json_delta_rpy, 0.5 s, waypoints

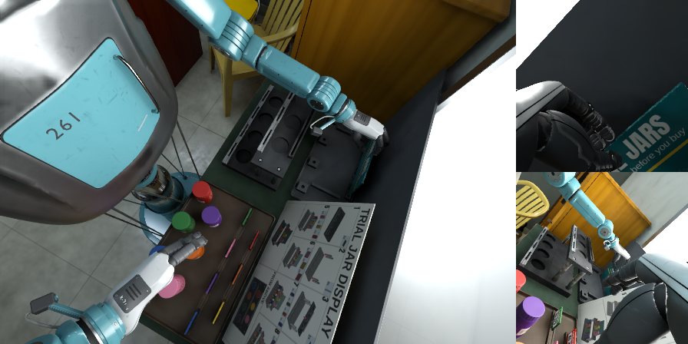R 318 -142 1088, 11 32 -94, 29 89 34, 96, tips 15 -12 123, 21 106 124, 4 106 125. L 621 350 995, 55 0 -84, -84 0 -55, 14, tips 15 -32 125, 21 -61 125, 5 -61 125. Base. Camera 425 -88 1578, -10 35 -93, 89 45 7

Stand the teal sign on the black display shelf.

{"right": {"position": {"x": 0.2, "y": 0.0, "z": 0.1}}, "left": {"position": {"x": 9.6, "y": 0.2, "z": 4.7}, "rotation": {"roll": -0.1, "pitch": 12.8, "yaw": 0.1}, "thumb": {"thumb_x": 0.1, "thumb_y": 0.1, "thumb_z": 0.0}, "index": {"index_x": 0.0, "index_y": -0.2, "index_z": 0.1}, "middle": {"middle_x": -0.1, "middle_y": -0.5, "middle_z": 0.6}}}
